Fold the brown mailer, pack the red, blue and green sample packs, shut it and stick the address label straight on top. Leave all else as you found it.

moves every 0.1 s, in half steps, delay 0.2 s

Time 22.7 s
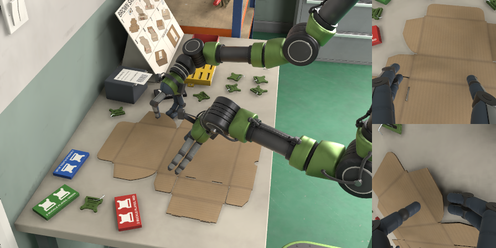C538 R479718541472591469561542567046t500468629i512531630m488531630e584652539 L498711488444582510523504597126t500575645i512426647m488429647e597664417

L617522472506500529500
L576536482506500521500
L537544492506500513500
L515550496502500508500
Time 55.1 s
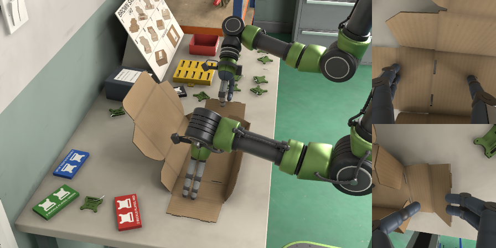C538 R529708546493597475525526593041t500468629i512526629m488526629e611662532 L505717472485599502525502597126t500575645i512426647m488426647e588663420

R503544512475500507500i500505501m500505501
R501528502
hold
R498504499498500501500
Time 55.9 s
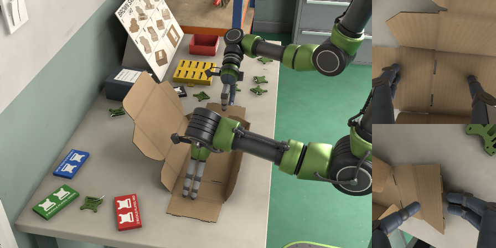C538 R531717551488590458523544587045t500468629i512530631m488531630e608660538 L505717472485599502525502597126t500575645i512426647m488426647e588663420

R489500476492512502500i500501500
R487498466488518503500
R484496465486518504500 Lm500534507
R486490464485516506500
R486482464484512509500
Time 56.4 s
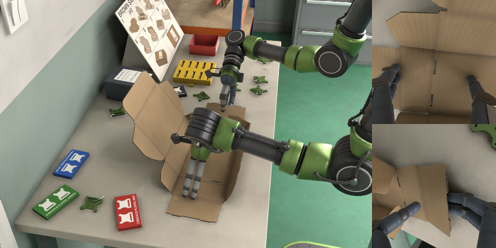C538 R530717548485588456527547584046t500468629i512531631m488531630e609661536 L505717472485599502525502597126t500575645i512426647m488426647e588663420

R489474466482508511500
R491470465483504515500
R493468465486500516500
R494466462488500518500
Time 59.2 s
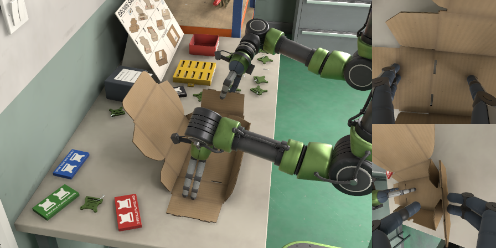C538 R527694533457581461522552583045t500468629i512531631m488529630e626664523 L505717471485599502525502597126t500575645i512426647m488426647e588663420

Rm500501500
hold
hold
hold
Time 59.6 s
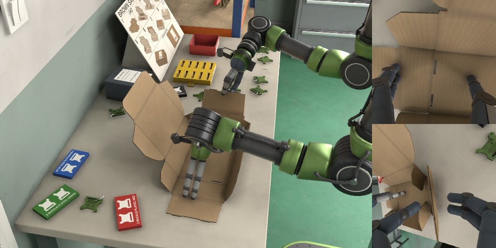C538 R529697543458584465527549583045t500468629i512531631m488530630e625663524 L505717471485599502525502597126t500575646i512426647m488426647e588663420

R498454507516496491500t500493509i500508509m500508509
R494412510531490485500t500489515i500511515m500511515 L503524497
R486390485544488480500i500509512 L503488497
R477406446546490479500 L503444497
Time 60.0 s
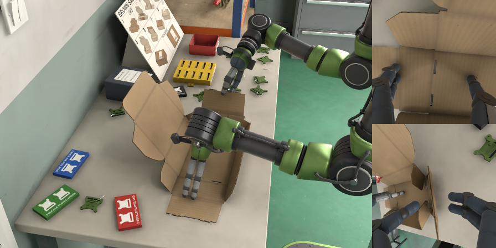C538 R529694543460586468527544586055t500464635i512536636m488536636e625664524 L505717471485599502525502597126t500575646i512426647m488426647e588663420

R469440401541494483500t500496503i500504503m500504503 L503402497t500487504m500528505
R467472370534498487500 L508376492500500500500t500501499m500501500
R468492353528498490500i500502501 L531390463496498499500t500511496m500476495
R467504349527500493500 L553418428491498498500t500513496m500472494
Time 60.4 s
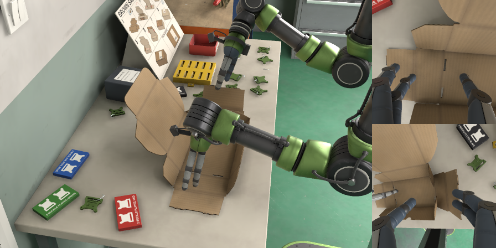C538 R525680534472595490526518595072t500455645i512544646m488544646e619663526 L505708471486599502525502597103t500561650i512426647m488457653e588663420

R468522358525500493500 L574456397487498497500t500509497m500479494
R469548372521500494500 L582480380485498498500
R477582409514500496500 L588494373482498496500m500495498
R488614447 L590500372482498496500
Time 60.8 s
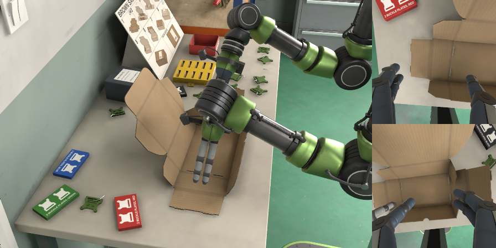C538 R519681511477597506527501596075t500454645i512546647m488546647e616663524 L513694459487599497524506597126t500574646i512426647m488429648e593663418

R497634482502500501500 L585514384484498496500m500499500
R503640497 L573532402487500497500
R503628503 L549558435489500499500
R503610503 L525574464
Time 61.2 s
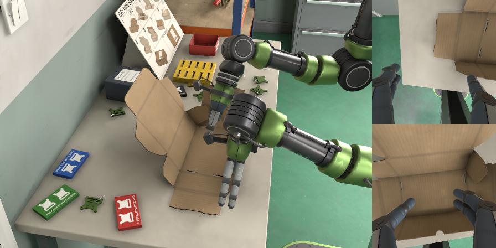C538 R516699501478597511527495596075t500454645i512546647m488546647e616663522 L527695438488599489524514596126t500575646i512426647m488426646e609663414

R502586501 L509560487
R502566501
R502540501
R505538505501500498500t500498501
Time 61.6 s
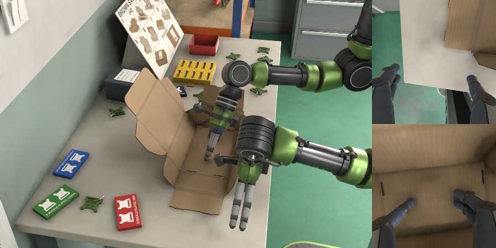C538 R516716501477597510526496596073t500455645i512546647m488546647e619663522 L532705432489598485524517596126t500575646i512426647m488426647e618661414

Rt500497501
hold
Rt500496501m500498502
L496502501
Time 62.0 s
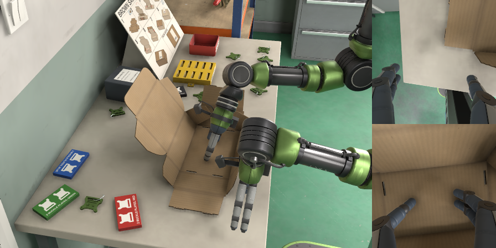C538 R516716501476597509526497596074t500455645i512546647m488547645e619663522 L533706432488598485524518596126t500575646i512426647m488426647e619661414

L492510510
Rt500496502m500498503 L485528527499498498500
Rt500495502 L474538540501498498500
L463540545502498499500
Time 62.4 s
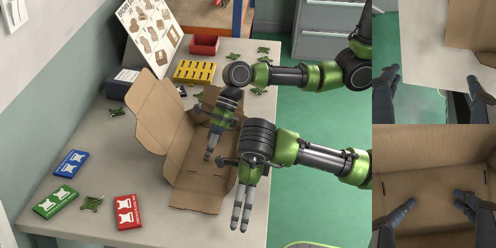C538 R516716501476597509526497596074t500455645i512546647m488546645e619663522 L532707433489598485523518596126t500575646i512426647m488426647e618661414

R505538503 L455526539505498503500
L446510531507500504500
Rt500494501 L445496527510500506500
L443490528510500508500
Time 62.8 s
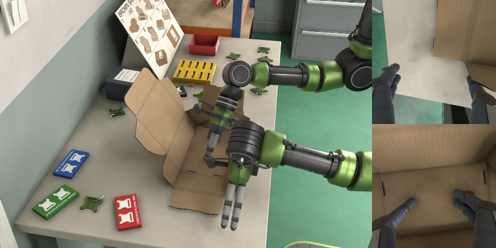C538 R516716501476597509526497596074t500455646i512546647m488546646e619663522 L527712439488598486522517596126t500575646i512426647m488426647e613662413

Rm500498502 L447488533510500508500
Rt500493501 L453490542511502509500
L463492547511502509500
L475494554511502509500t500501499
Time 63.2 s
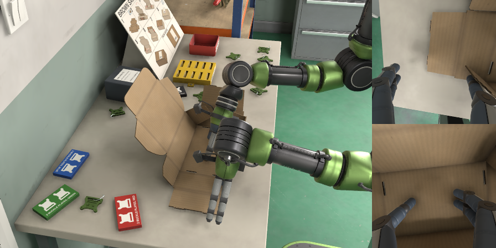C538 R516716501476597509526497596074t500455646i512546647m488546646e619663522 L518711444484598492522512597126t500575646i512426647m488426647e607663415

Rt500492500 L489496559508500506500
L500500560507500504500t500502499
L512504559
L523508554
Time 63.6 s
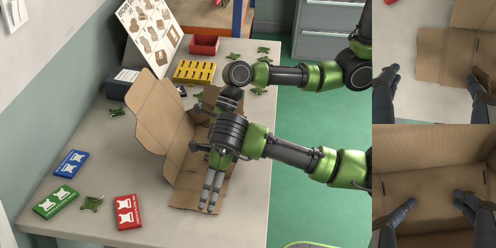C538 R516716501476597509526497596074t500455646i512546647m488545646e619663522 L515709453479598497523508597126t500574646i512426647m488426647e604663415

L533512547
Rt500492501 L540516539t500502499
L536516527
Rt500491500 L523510517
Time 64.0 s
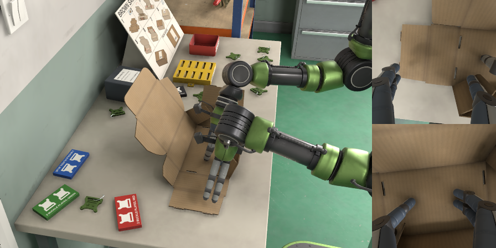C538 R516716501477597509526497596074t500454645i512546647m488545646e619663522 L519710462479598498522507597126t500575645i512426647m488426647e605663414

Rt500491500 L497502497t500501500
L465490476
L446486453
Rm500500502 L444488432t500499501
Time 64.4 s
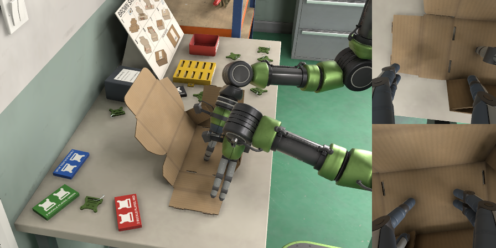C538 R516716501477597510526497596074t500454645i512546647m488545646e619663522 L521711464479598498522506597126t500577645i512426647m488426647e607663412

L453494419495500495500
L462498415487498489500t500499500
L454500421480498481500t500499500
Rt500491500 L433498435479498475500
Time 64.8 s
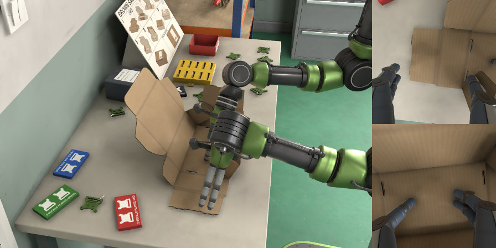C538 R516716501477597510526497596074t500454645i512546647m488545646e619663522 L514709453480598498523507597126t500576646i512426647m488426647e604663415

Rm500501502 L410498452480500472500
L394498469483500476500
Rt500490501 L390500482488500478500
L388502493491500484500
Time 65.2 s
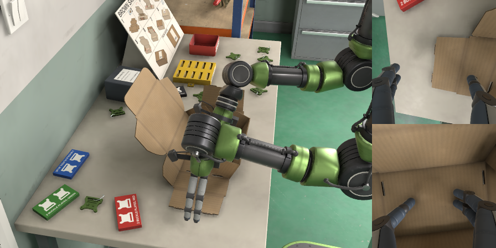C538 R516716501477597510526497596074t500454645i512546647m488545646e619663522 L504709442493599487523515596126t500575646i512426647m488426647e590663418

L389506503494500485500
L391510511497500488500
L392514521497500488500
L391516525497500490500
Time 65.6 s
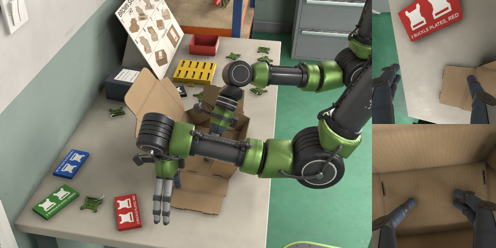C538 R516716501477597509526497596074t500454646i512546647m488545647e619663522 L486710441503598481525517595126t500575646i512426647m488426647e566658421

Rt500489500m500502502 L416516533498500492500
L460514544
L506514546499500498500
L534514542
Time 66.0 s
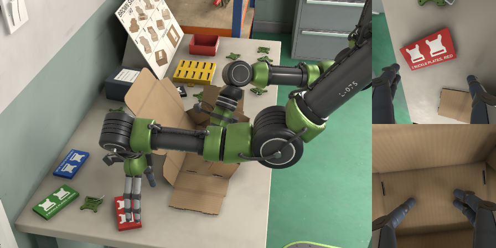C538 R516716501477597509526497596074t500454646i512546647m488545647e619663522 L469712445509598480526517595126t500575646i512426647m488426647e545647425

L547512527502496501500
Rt500489499 L553504511504492505500
L555496497506486509500
Rm500503502 L556488491507484511500
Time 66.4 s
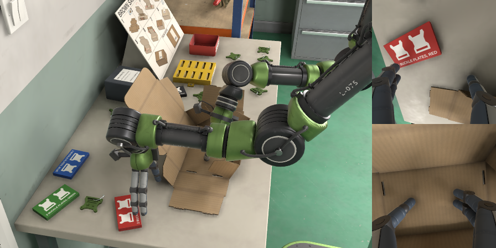C538 R516716501477597509526497596074t500454646i512546647m488545647e619663522 L475714452509598480525517595126t500575646i512426647m488426647e547648427

Rt500489500 L558486493507482511500
L559484494507482511500
Rm500503502 L558484501507482511500
Rt500488500 L557484505508482512500
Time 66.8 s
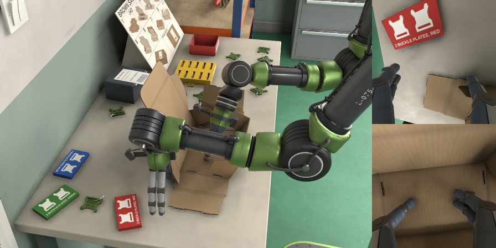C538 R516716501477597510526496596074t500454645i512546647m488545647e619663522 L484711451505599485515514598126t500575646i512426647m488426647e561656424

L555486512508482512500
Rm500504502 L553488521506482515500
L549492528506480515500
L545494537506478513500
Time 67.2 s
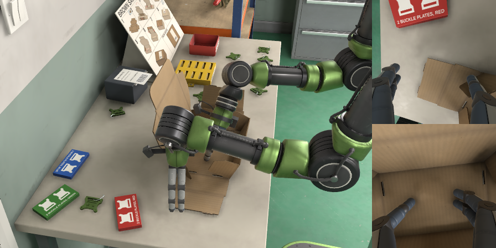C538 R516716501477597510526496596074t500454645i512546647m488545647e619663522 L494709452499599489503511599126t500575646i512426647m488426647e575661421

L539496543505476511500
L532500549504476507500
Rt500488501 L521504554501478504500t500501499
Rm500505502 L511510557501484502500
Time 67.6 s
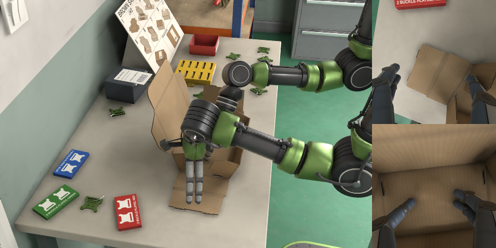C538 R516716501477597510526496596074t500454645i512546647m488545647e619663522 L502707458492599491489508599126t500574646i512426647m488426647e588663420

Rm500505501 L499516556t500502499
Rt500487500 L487522553
L482520540t500503499
L486514525
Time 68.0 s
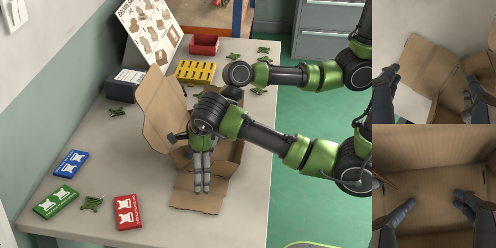C538 R516716501476597509526497596074t500454646i512546647m488545647e619663522 L504709467492599491480507598126t500574645i512426647m488426647e590663420

hold
hold
Rm500506501
hold
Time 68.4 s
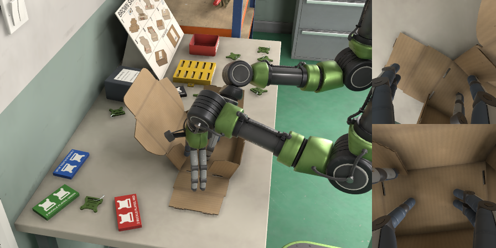C538 R516716501476597509526497596074t500454646i512546647m488545646e619663522 L502710471492599491480507598126t500576645i512426647m488426647e587663422

Rt500486499 Lt500500501
Rm500506502
L496504499t500499501
L492506500t500499500
hold
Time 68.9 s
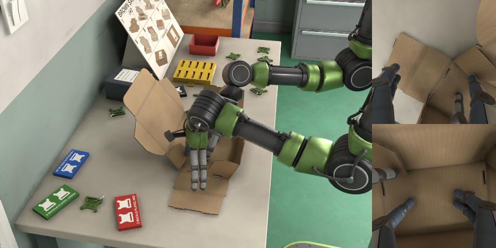C538 R516716501477597509526497596076t500452646i512546647m488545646e619663522 L502710471491599491480507598126t500576646i512426647m488426647e587663422

Rt500489500m500507502
Lt500499500
hold
Rt500490500
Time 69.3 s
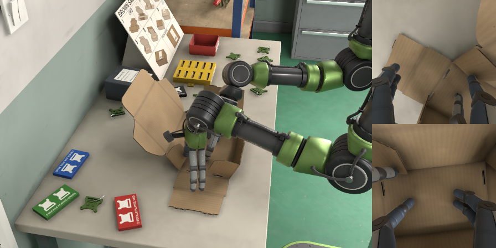C538 R516716501477597509527497596076t500452646i512546647m488545646e619663522 L502711471491599491481507598126t500575646i512426647m488426647e587663422

Lt500500499
L501498487
L506488461500502500500
Rm500507502 L503482433499508498500t500501500
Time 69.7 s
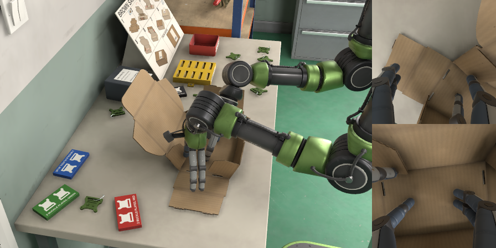C538 R516716501477597509527497596076t500452646i512546647m488545647e619663522 L502711471491599491481507598126t500574645i512426647m488426647e587663422

Rt500491500 L488484416499518496500
Rm500508501 L470490413498530492500
L452496416499538490500
L450490416505544495500
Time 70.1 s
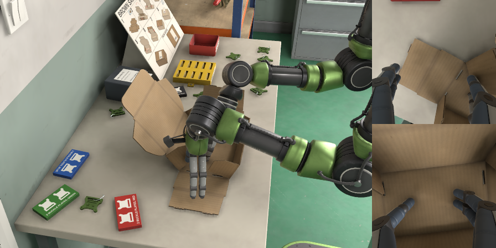C538 R516716501477597510527497596076t500452646i512546647m488545647e619663522 L502708461492599492487507599126t500575645i512426647m488426647e589663420

L459474412514546505500
L482458420525526510500
Rt500491500 L506452445532486504500
L520458476536450488500
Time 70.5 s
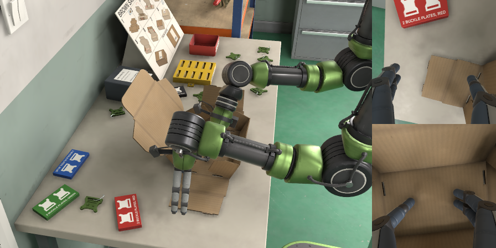C538 R516716501477597509526497596076t500453646i512546647m488546646e619663522 L495705446491600498512503599126t500575645i512426647m488426647e582662419

L524470504538428471500
L522488519538424458500
L516506527540430450500
Rm500507502 L510518530539436444500
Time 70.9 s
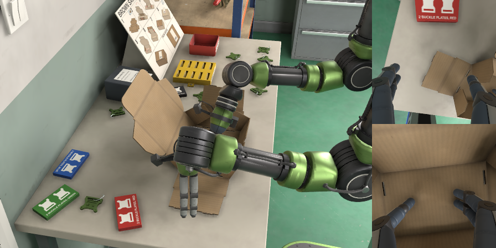C538 R516716501476597509526497596076t500453646i512546647m488546646e619663522 L498698442496598517485482597126t500575645i512426647m488426647e586663416

Rt500491500 L509526533540440441500
L507528533540442441500
L509530533541444443500
Rm500506502 L509530533539444444500
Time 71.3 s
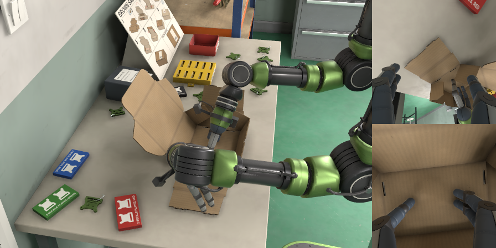C538 R516716501477597510527497596075t500453646i512546647m488546647e619663522 L501700448516590542443474578126t500575645i512426647m488426647e587663416

Rt500492500 L510530530539444444500
L511532532538444442500
L511532532538444442500
Rm500506501 L510528528534452451500
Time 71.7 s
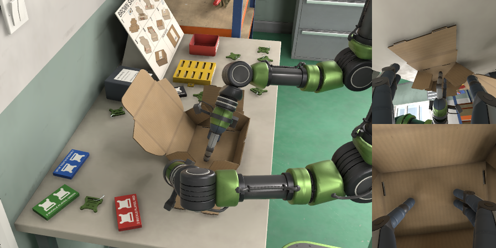C538 R516716501477597510527497596075t500453645i512546647m488546647e619663522 L503705454524570567415483549126t500575645i512426647m488426647e589663416

L505518517523470469500
L500508508
hold
hold
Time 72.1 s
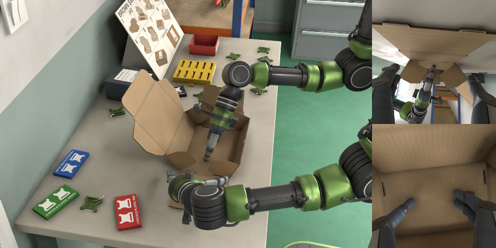C538 R516716501477597510527497596075t500453645i512546647m488546647e619663522 L505708458521550584403500525126t500575645i512426647m488426647e594663416

hold
hold
hold
Rm500505502 L499502502
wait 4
Lt500504498i500496498m500496498
Lt500513493i500487493m500487493
Rm500505501 Lt500521487i500478487m500478487
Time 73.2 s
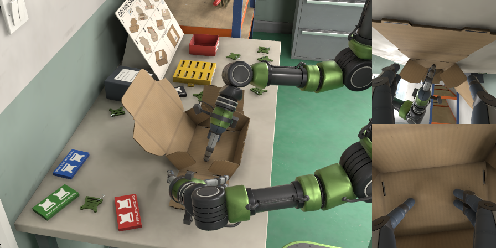C538 R516716501477597510527497596075t500453645i512546647m488546647e619663522 L505708459521550584403500524126t500575645i512426646m488426647e594663416

Lt500522485i500477485m500477485
Lt500516488i500484488m500483488
Lt500508493
Rm500504502 Lm500497497
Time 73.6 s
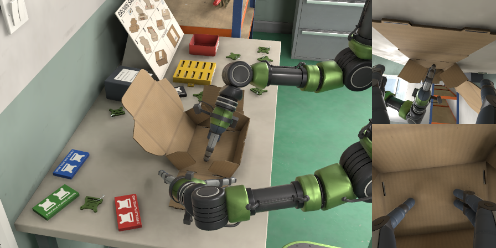C538 R516716501477597510527497596075t500453645i512546647m488546646e619663522 L505708459521550584403500524126t500598631i512403633m488403633e594663416

Li500498499
L497504505
L504512524
Rt500493501 L511524547
L515532564498500501500
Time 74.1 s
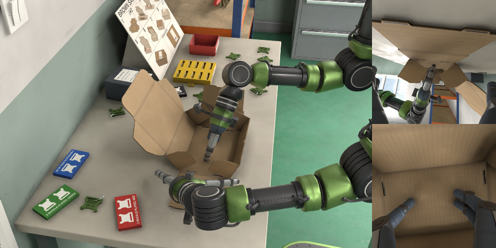C538 R516716501477597510527497596076t500453645i512546647m488546646e619663522 L505708459521550584403500524126t500602627i512397628m488398629e594663416

L516534568
L515530564
L514524558
L510516553
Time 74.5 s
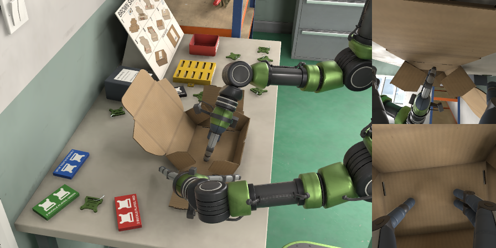C538 R516716501477597509526497596075t500453646i512546647m488546646e619663522 L508712467521550584403500524126t500602627i512397629m488398629e596664417

Rt500493500m500503502 L509510547
L507506542
L506504536
L503502528
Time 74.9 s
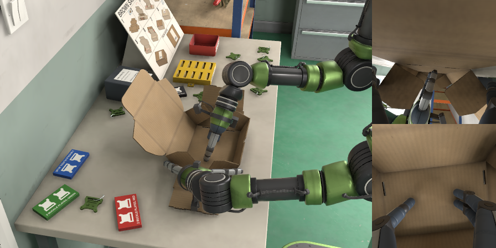C538 R516716501477597509526497596075t500453646i512546647m488546646e619663522 L510715477521550584403500524126t500602627i512397629m488398629e597664416

L503502520
hold
hold
Rm500501501
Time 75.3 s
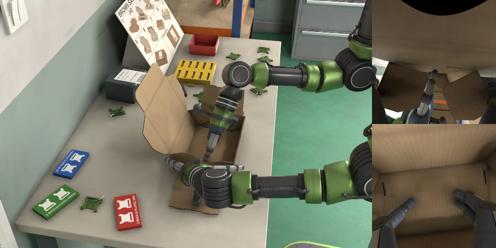C538 R516716501477597510527497596075t500454645i512546647m488547647e619663522 L511716480520550584403500523126t500603627i512397629m488397628e598664416

Rt500491500
R506534507t500500497i500496497m500497500
R510516520501498498500t500512484i500488486m500488488
R511488532t500514485i500487484m500487487
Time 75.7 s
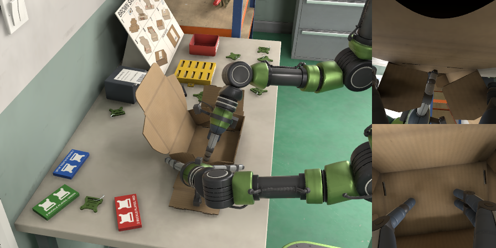C538 R516716501477597510527497596075t500454645i512546647m488547647e619663522 L511716480520550584403500523126t500603626i512397629m488397628e598664416

R515446539501498502500t500514489i500489488m500483487
R516398537502498506500t500505496i500497495m500488493
R526370526502498508500t500504499i500497499m500496497
R527358522503500510500t500504500i500496500m500496499
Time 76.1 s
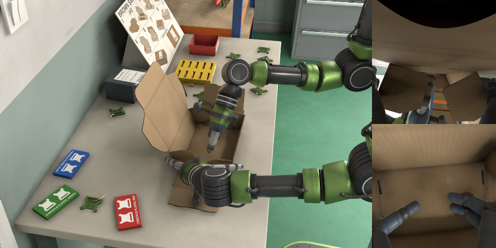C538 R517715505478597510526496597047t500467631i512531631m488533633e620664523 L511716482521550584403500524126t500603627i512397629m488398629e598664416

R528360536499502511500t500506498i500496499m500496499
R528376559493502514500t500502500i500498500m500498500
R530408595484504519500t500504499i500497500m500497500
R530438627477504523500t500499501i500500501m500500501
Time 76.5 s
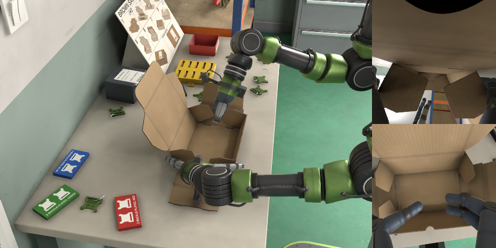C538 R521692510472595511525496597037t500473629i512527630m488527630e623664523 L511716481521550584403500524126t500602627i512397629m488398629e598664416

R531462645472504526500
R527478652468504527500m500501500
R516502649461502525500
R503530642454500523500
